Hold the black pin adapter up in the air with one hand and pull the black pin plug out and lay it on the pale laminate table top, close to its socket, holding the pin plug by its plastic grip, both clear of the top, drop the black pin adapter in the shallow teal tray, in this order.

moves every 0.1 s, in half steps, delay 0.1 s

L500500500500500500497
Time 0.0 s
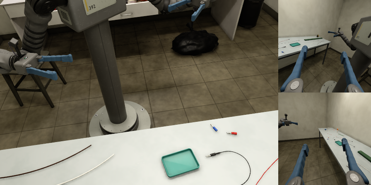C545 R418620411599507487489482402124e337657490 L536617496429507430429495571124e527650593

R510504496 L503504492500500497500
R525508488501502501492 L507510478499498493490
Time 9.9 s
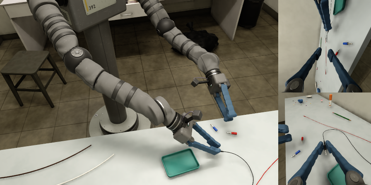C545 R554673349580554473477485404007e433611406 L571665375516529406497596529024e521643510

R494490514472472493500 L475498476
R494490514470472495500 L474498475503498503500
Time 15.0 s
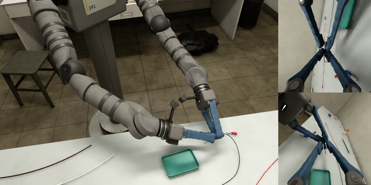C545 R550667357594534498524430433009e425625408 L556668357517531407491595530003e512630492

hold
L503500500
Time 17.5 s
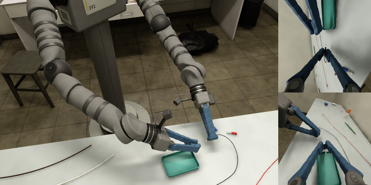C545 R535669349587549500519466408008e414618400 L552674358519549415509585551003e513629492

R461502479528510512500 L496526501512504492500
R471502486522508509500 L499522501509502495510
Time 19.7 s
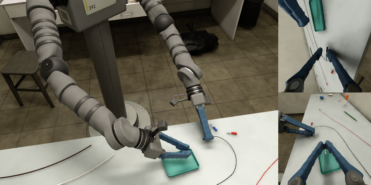C545 R528669345583555504514487402008e414614397 L550678362520555419516580558018e517630495

hold
hold
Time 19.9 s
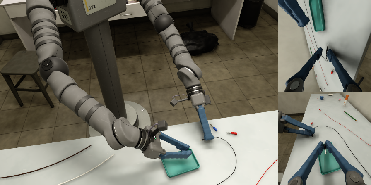C545 R528669345583555504514487402008e414614397 L550678362520555419516580558018e517630495

hold
hold
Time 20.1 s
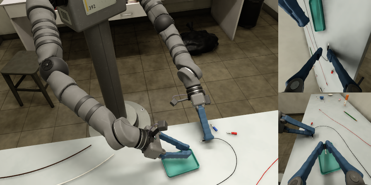C545 R528669345583555504514487402008e414614397 L550678362520555419516580558018e517630495

hold
hold
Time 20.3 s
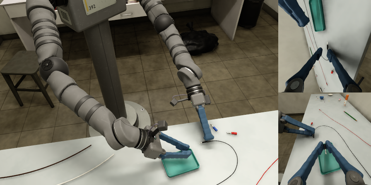C545 R528669345583555504514487402008e414614397 L550678362520555419516580558018e517630495

hold
R500506497503504500500 L500488506e515502510
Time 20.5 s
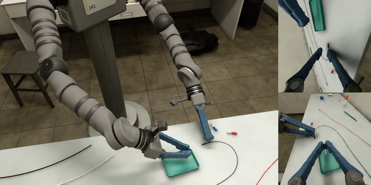C545 R528669345583555504514487402008e414614397 L550678362520555419516580558018e517630495

R500512497506508503500 L498474513500500500511e533504524
R500522494513512505500 L496448523e554502540
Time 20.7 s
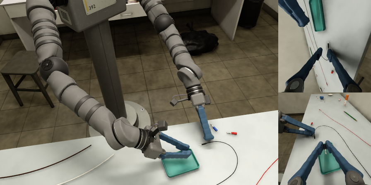C545 R528669345583555504514487402008e414614398 L550678362520555419516580558018e518630496

R502528493515516508500 L493428531500500500526e569494548
R503536492517518506500 L491412538e579480550
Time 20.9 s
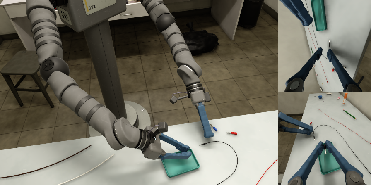C545 R528671345583556503511490401008e414615398 L550674364521555419516580558018e521631498

R503538492515516508500 L490410539501500501532e579468547
R502540493510512505500 L493424534e564468536
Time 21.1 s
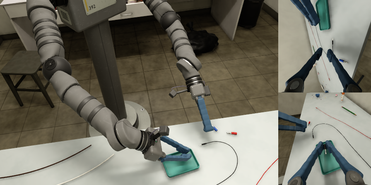C545 R528673344582558502506495400008e416615399 L549667366521554419516580558018e527630503

R502536496 L495444524e544472524
R500526497501504501500 L497468514
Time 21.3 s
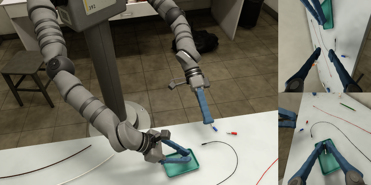C545 R528677343581559501502499400008e419615400 L549660370521554419516580558041e533627506

hold
hold
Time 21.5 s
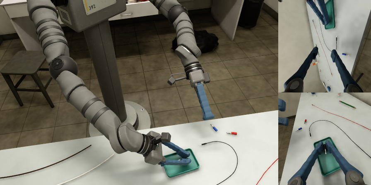C545 R528679343581559501501499400008e421616401 L548657371521555419515580558050e536625507

hold
hold
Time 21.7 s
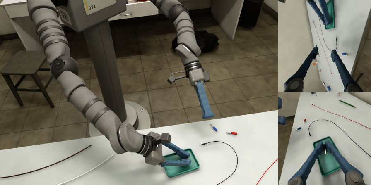C545 R528680343580559500501499400008e421616401 L548656371521555419515580558050e536625508

hold
hold
R500500500500500500510
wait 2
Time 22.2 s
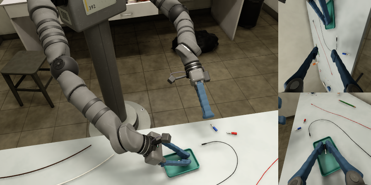C545 R528680343580560500501499400008e421616401 L548656371520555419515580558050e536625508

hold
hold
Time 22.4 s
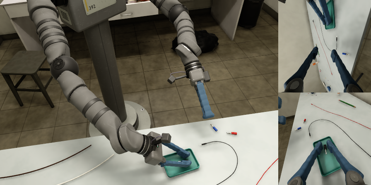C545 R528680343580560500501499400018e421616401 L548656371520555419515580558050e536625508

hold
R496490501
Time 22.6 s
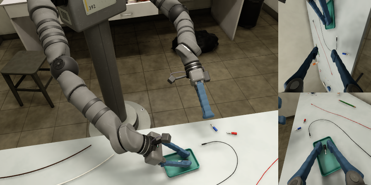C545 R528680343580560500501499400018e421616401 L548656371520555419515580558050e536625508

R487476501
R470454506500500500513
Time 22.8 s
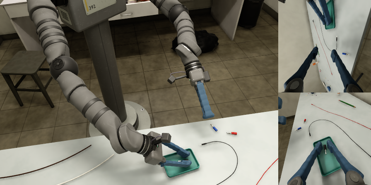C545 R528679343580560500501500400018e421616401 L548656371520555419515580558050e536625508

R448434515
R430420530501500499527
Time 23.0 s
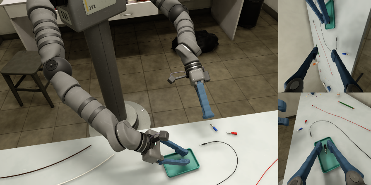C545 R525676343580560500500499400018e416616399 L548656371520555419515580558050e536625508

R415412541
R416418545503498500511
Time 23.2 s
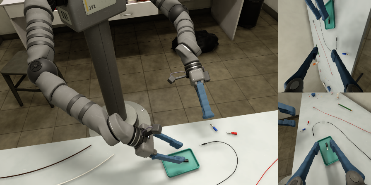C545 R520669345580560499500499400045e404613395 L548656371520555419515580558050e536625508

R429432538
R452454528
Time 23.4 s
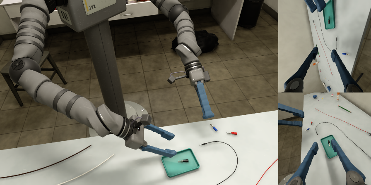C545 R513662349580559499500499400050e392609392 L548656371520555419515580558050e536625508

R474476516
R490490507
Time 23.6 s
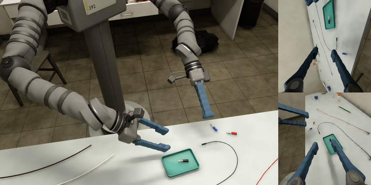C545 R509658351580560500500500400050e384606391 L548656371520555419515580558050e536625508

hold
hold
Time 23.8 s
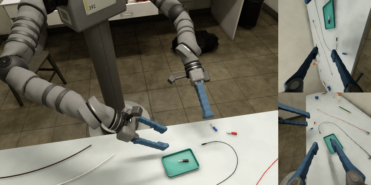C545 R508658352580560500500500400050e383606391 L548656371520555419515580558050e536625508

hold
hold
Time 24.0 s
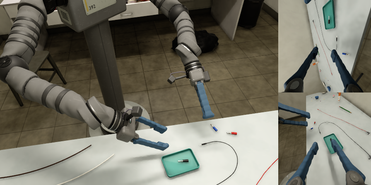C545 R508658352580560501501500400050e383606391 L548656371520555419515580558050e536625508

hold
hold
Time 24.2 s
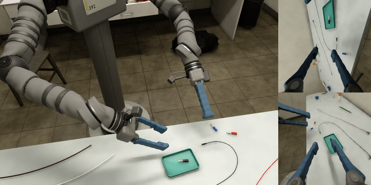C545 R508658352580560501501500400050e383606391 L548656371520555419515580558050e536625508

hold
hold
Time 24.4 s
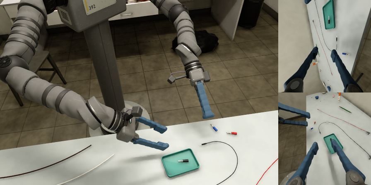C545 R508658352580560501501500400050e383606391 L548656371520555419515580558050e536625508

hold
hold
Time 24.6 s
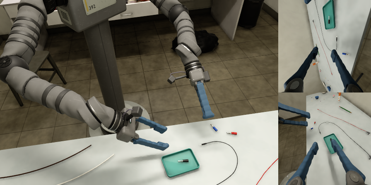C545 R508658352580560501501500400050e383606391 L548656371520555419515580558050e536625508

done
